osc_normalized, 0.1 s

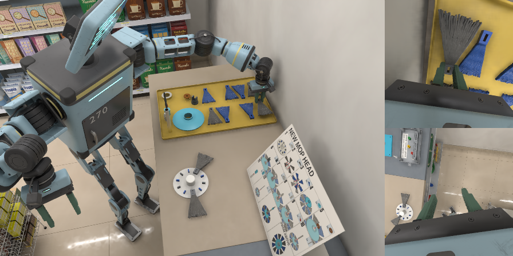R 438 -423 356, 32 -14 -94, -39 -92 0, 60. L 510 615 42, 0 -1 -100, -69 -72 0, 19. Base. Camera 966 -489 1073, -44 53 -73, 80 60 -5

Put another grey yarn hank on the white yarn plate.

[0.000, 0.000, 0.000, 0.000, 0.000, 0.000, -0.10, 0.010, -0.137, 0.056, -0.001, -0.004, 0.095, 0.80, 0.000, 0.000, 0.000]
